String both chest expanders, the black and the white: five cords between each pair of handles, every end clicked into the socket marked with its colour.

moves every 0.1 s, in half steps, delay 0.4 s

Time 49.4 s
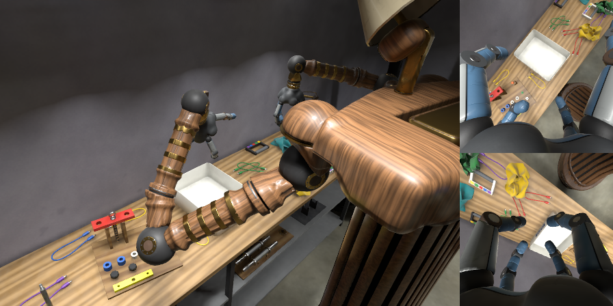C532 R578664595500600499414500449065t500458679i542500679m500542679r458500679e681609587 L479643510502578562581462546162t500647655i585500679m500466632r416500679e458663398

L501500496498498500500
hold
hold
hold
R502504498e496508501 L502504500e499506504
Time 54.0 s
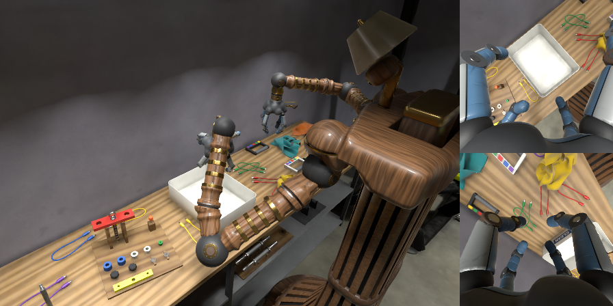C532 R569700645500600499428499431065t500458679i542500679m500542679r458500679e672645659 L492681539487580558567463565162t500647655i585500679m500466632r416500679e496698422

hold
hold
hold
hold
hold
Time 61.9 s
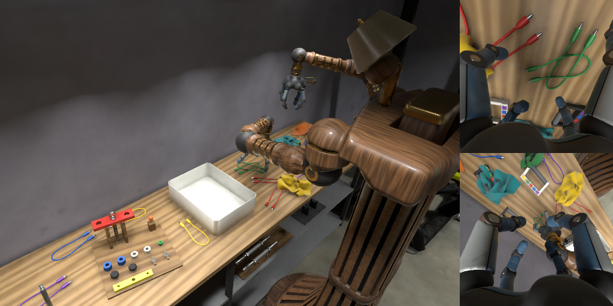C532 R597675674500600499428500430065t500458679i542500679m500542679r458500679e699622657 L563766655499600499401499483162t500647655i585500679m500466632r416500679e528673558

L504498497502512500500
L502498498500502500500
hold
hold
L499498496
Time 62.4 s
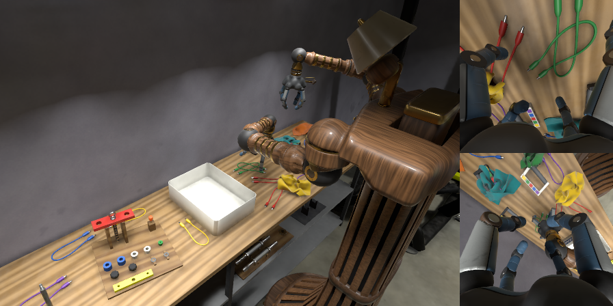C532 R597675674500600499428500430065t500458679i542500679m500542679r458500679e699622657 L566766656500600500404500527162t500647655i585500679m500466632r416500679e531672560

L499498496
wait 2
Li481500500r518500500
Li488500503r509500503
Li493500504r507500504
Li493500503r507500503
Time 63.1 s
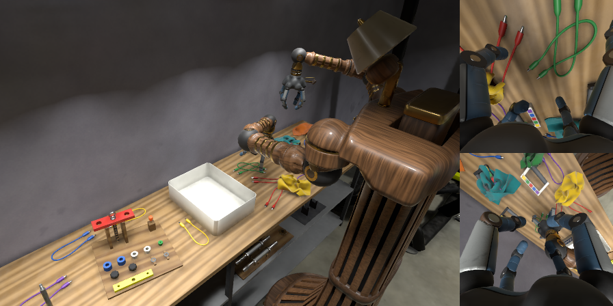C532 R597675674500600499428500430065t500458679i542500679m500542679r458500679e699622657 L566766656500600500404500527162t500647655i585500679m500466632r416500679e531672560

Li493500503r507500503
Li490500502r510500502
Li490500502r510500502
Li488500501r512500501
Li487500500r513500500
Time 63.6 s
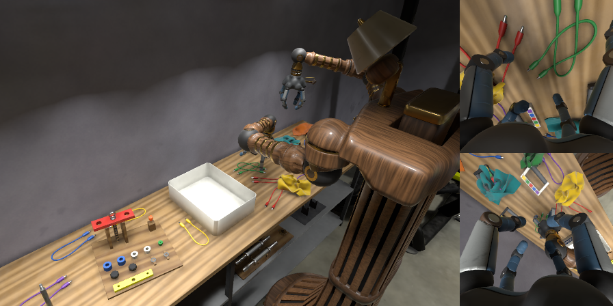C532 R597675674500600499428500430065t500458679i542500679m500542679r458500679e699622657 L566766656500600500404500527162t500647655i569500683m500466632r430500683e531672560

Li487500500r513500500
Li487500499r513500499
Li487500499r513500499
Li496500497r505500497
Li487500498r513500498
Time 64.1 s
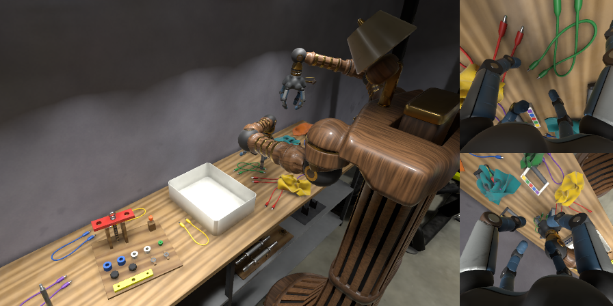C532 R597675674500600499428500430065t500458679i542500679m500542679r458500679e699622657 L566766656500600500404500527162t500647655i555500685m500466632r445500685e531672560

Li488500498r512500499
Li490500500r510500500
Li488500498r512500498
Li488500497r513500496
Li489500497r511500497
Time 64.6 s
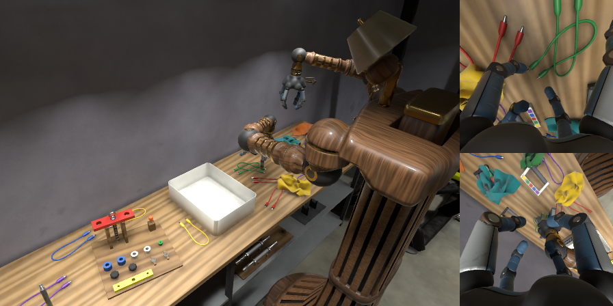C532 R597675674500600499428500430065t500458679i542500679m500542679r458500679e699622657 L566766656500600500404500527162t500647655i539500683m500466632r461500683e531672560

hold
hold
hold
L493508493
L486518486
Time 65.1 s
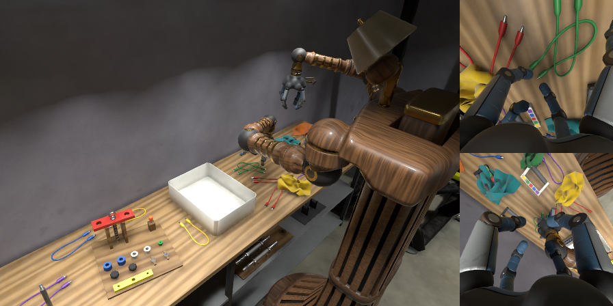C532 R597675674500600499428500430065t500458679i542500679m500542679r458500679e699622657 L566766656500600500404500527162t500647655i522500680m500466632r478500679e531672560

L481528483502502500500
L479536483
L486538486
L495532493
L499524496
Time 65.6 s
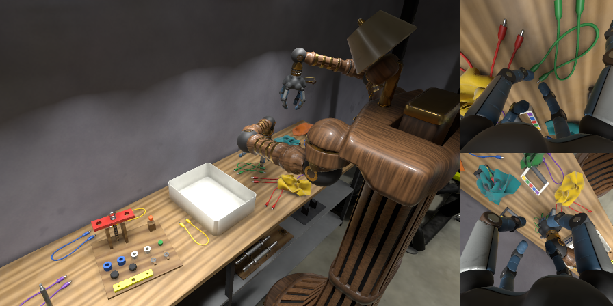C532 R597675674500600499428500430065t500458679i542500679m500542679r458500679e699622657 L564769654500600500404500527162t500647655i520500679m500466632r480500679e530673559

L501520496e515506506
L501510496
hold
hold
L499502496
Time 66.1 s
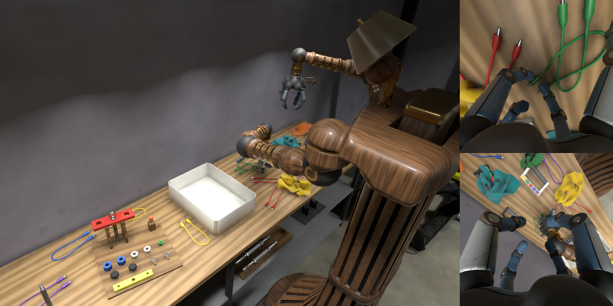C532 R597675674500600499428500430065t500458679i542500679m500542679r458500679e699622657 L562778653500600500404500528162t500647655i520500679m500466632r480500679e530679557

L500506498
L500504498
hold
hold
hold
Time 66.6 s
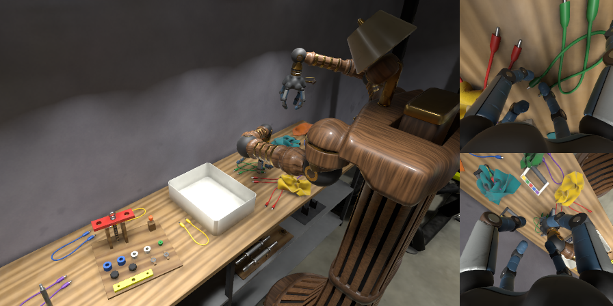C532 R597675674500600499428500430065t500458679i542500679m500542679r458500679e699622657 L562780652500600500404500528162t500647655i520500679m500466632r480500679e530679557

L499502496
L499508496
hold
hold
hold
hold
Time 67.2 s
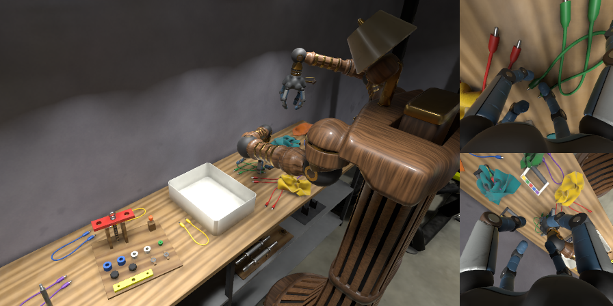C532 R597675674500600499428500430065t500458679i542500679m500542679r458500679e699622657 L562781653500600500404500528162t500647655i520500679m500466632r480500679e530679557

L502502498
L502506498
hold
L499504496
hold
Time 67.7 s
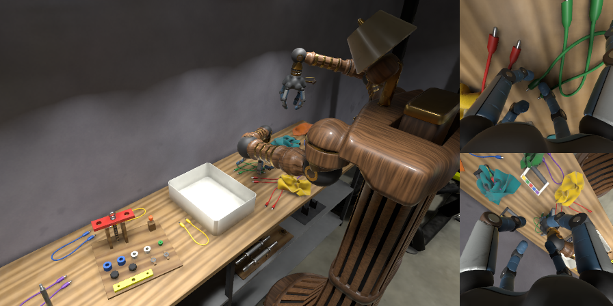C532 R597675674500600499428500430065t500458679i542500679m500542679r458500679e699622657 L562781653500600500404500528162t500647655i520500679m500466632r480500679e531680557

Li501501500
Li492501499r508500499
Li487501494r513500494
Li488500495
Li495499498r504500498
Li497499499r502499499
Li498499499
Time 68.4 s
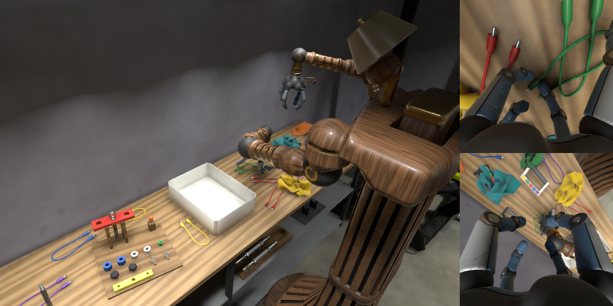C532 R597675674500600499428500430065t500458679i542500679m500542679r458500679e699622657 L562782653500600500404500528162t500647655i519500679m500466632r481500679e531680557

Lr502499499
hold
hold
hold
hold
L501498496
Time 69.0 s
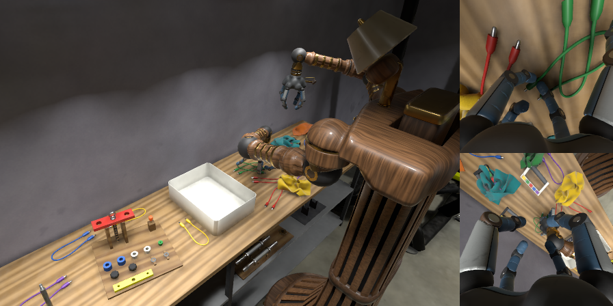C532 R597675674500600499428500430065t500458679i542500679m500542679r458500679e699622657 L562782653500600500404500528162t500647655i513500677m500466632r486500677e531680557

hold
Lr503499499
Li494500497r506500497
Li492500496r507500497
Li491500496
Li491500496
hold
L500496498
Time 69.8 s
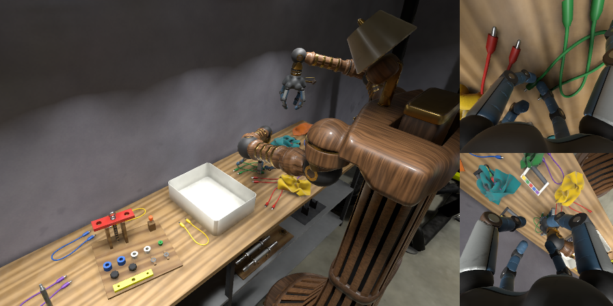C532 R597675674500600499428500430065t500458679i542500679m500542679r458500679e699622657 L562782653500600500404500528162t500647655i513500677m500466632r486499677e531680557

L500488498
L499476496
L497462496i496500498r504500498
L495450495
L488448490500502500500
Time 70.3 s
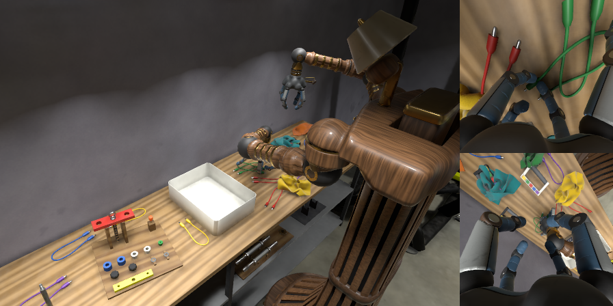C532 R597675674500600499428500430065t500458679i542500679m500542679r458500679e699622657 L562782653500600500404500528162t500647655i510500676m500466632r488499677e531680557

L478454485500504500500e477476495
L465462481500506498500e470476488
L456468476498506498500
L454472474498508500500
L452472475500508500500
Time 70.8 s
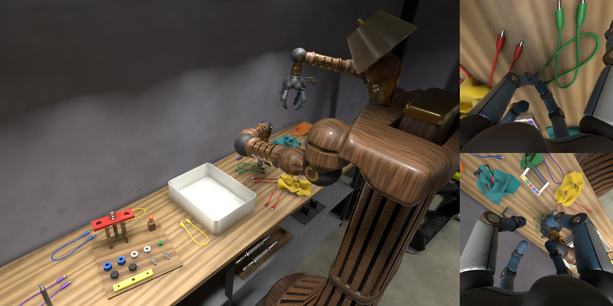C532 R597675674500600499428500430065t500458679i542500679m500542679r458500679e699622657 L560772652499600501404499529162t500647655i507500675m500466632r490499676e526676555

L451474473500506500500
L453474473500506500500
L456470474498508500500e475482483
L458464476498508498500e475478483
L462458477500506500500
